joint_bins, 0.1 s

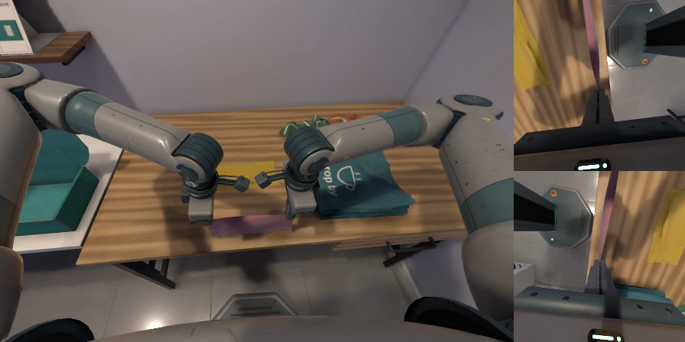R joints 80 32 -92 139 -101 92 15, 381 -110 954, 0 0 -100, 100 4 0, 3. L joints 92 27 -105 139 83 -87 25, 373 124 956, 0 14 -99, -100 -5 -1, 3. Torso joints 762. Base. Head -3 52. Camera 131 -4 1480, 61 -3 -79, -5 -100 0

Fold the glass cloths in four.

128 128 128 127 127 128 127 10 128 129 128 127 129 128 126 11 128 128 128 128 128 128
